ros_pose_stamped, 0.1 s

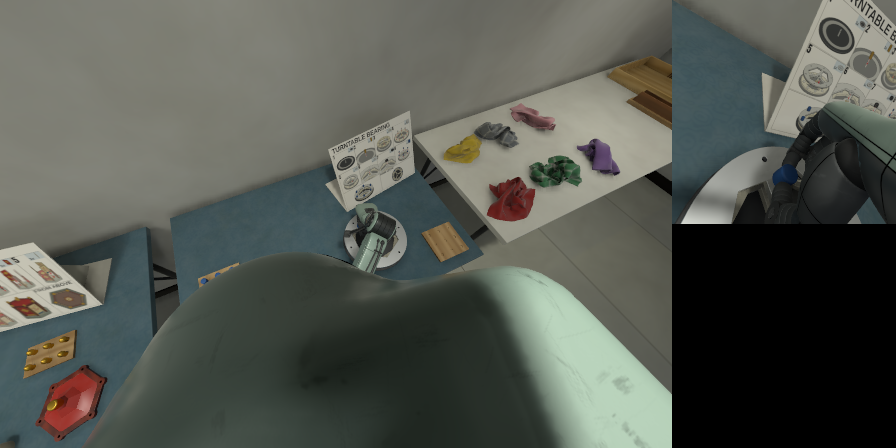R 412 -317 856, 0 1 -100, 92 -38 0, 6, tips 22 37 128, 24 72 130, 8 54 76, -13 52 67. Base. Camera 86 -30 1678, 41 -22 -89, -47 -88 0
pose: {position: {x: 0.4121, y: -0.3172, z: 0.8562}, orientation: {x: -0.832, y: -0.555, z: -0.004, w: 0.003}}
gripper: {position: 0.0064}
thumb: {thumb_x: 0.0222, thumb_y: 0.0373, thumb_z: 0.1281}
index: {index_x: 0.0240, index_y: 0.0719, index_z: 0.1303}
middle: {middle_x: 0.0082, middle_y: 0.0538, middle_z: 0.0761}
ring: {ring_x: -0.0134, ring_y: 0.0517, ring_z: 0.0672}
base: {forward: 0.0000, left: 0.0000, turn_left: 0.000}

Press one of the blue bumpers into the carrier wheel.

pose: {position: {x: 0.3909, y: -0.3639, z: 0.8562}, orientation: {x: -0.856, y: -0.516, z: -0.001, w: 0.001}}
gripper: {position: 0.0000}
thumb: {thumb_x: 0.0242, thumb_y: 0.0522, thumb_z: 0.1212}
index: {index_x: 0.0270, index_y: 0.0569, index_z: 0.1223}
middle: {middle_x: 0.0082, middle_y: 0.0536, middle_z: 0.0762}
ring: {ring_x: -0.0133, ring_y: 0.0510, ring_z: 0.0676}
